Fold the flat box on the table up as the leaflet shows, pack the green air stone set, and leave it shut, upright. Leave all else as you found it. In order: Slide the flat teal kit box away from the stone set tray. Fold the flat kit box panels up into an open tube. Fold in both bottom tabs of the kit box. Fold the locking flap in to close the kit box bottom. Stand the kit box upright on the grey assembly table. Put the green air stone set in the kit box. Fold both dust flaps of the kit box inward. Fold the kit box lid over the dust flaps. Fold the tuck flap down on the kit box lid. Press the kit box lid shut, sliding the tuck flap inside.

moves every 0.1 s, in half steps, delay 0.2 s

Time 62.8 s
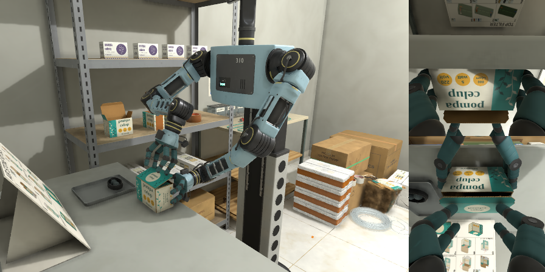C516 R457593477463587467567500426059t518462631i519538631m481538631r481462631e441548561 L459615477425500434566500425112t518573627i519425625m481425626r481574626e542567473

R516490512518500481500
R507470504526500473500
R499464496527500470500
R496470493521500478500
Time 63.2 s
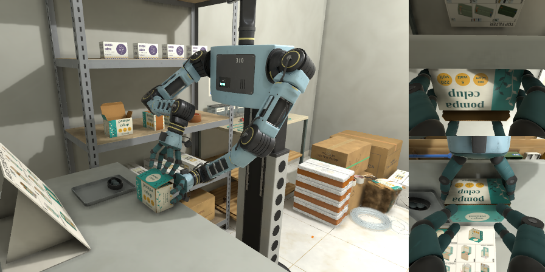C516 R460594480468590472567500426059t518462631i519538631m481538631r481462631e441549562 L459615477425500434566500425112t518573627i519425625m481425626r481574626e542567473

R498482494511500487500
hold
hold
hold
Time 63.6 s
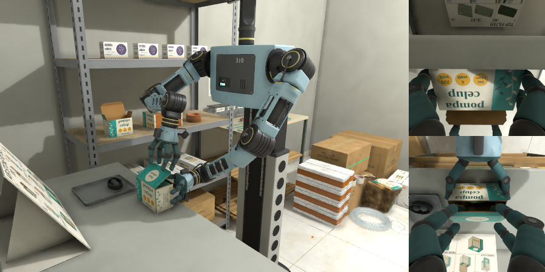C516 R460591479479596482567501426059t518462631i519538631m481538631r481462631e441546558 L459615477425500434566500425112t518573627i519425625m481425626r481574626e542567473

hold
R498498499503500497500
R495498495506500492500
R490502492
R489506488
